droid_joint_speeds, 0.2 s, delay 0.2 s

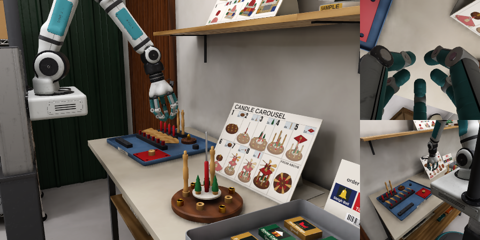R joints 14 13 132 -14 22 105, 478 -125 224, 20 -14 -97, -30 -95 8, 30, tips 0 -23 147, 22 -7 147, 14 18 147, -14 19 147, -22 -7 147. Torso joints 816. Base. Camera -14 -1367 506, 39 89 -22, 91 -41 -2

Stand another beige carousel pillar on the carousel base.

[-0.58, 0.18, -0.16, -0.46, -0.14, 0.01, 0.80, 0.000, 0.000, 0.000, 0.000, 0.000, 0.000, 0.000, 0.000, 0.000, 0.000, 0.000, 0.000, 0.000, 0.000, 0.000, 0.000, 0.000, 0.000, 0.00]
